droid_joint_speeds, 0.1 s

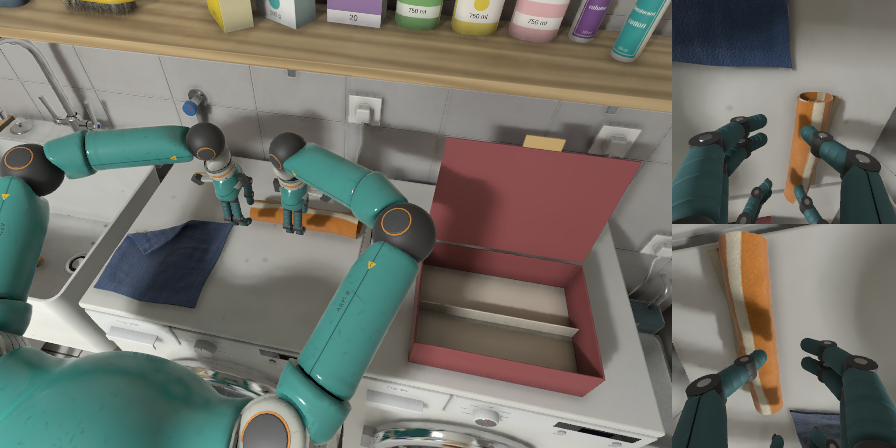R joints 137 56 -99 90 -74 76 60, 583 -112 88, 16 0 -99, -99 2 -16, 37, tips 0 -28 145, 12 26 147, -12 27 147. L joints 132 48 -87 87 -77 77 68, 573 18 98, 17 -12 -98, 99 3 17, 36, tips 0 27 146, 12 -26 147, -12 -26 147. Torso joints 371. Base. Camera -37 -333 835, 63 14 -76, 21 -98 0

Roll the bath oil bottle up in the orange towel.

[0.01, 0.00, 0.01, 0.03, 0.00, 0.01, 0.04, 0.71, 0.000, 0.000, 0.000, 0.000, 0.000, 0.000, 0.000, 0.000, 0.000, 0.00, 0.05, 0.00, 0.07, 0.00, 0.00, 0.03, 0.71, 0.000, 0.000, 0.000, 0.000, 0.000, 0.000, 0.000, 0.000, 0.000, 0.000, 0.000, 0.000, 0.00]
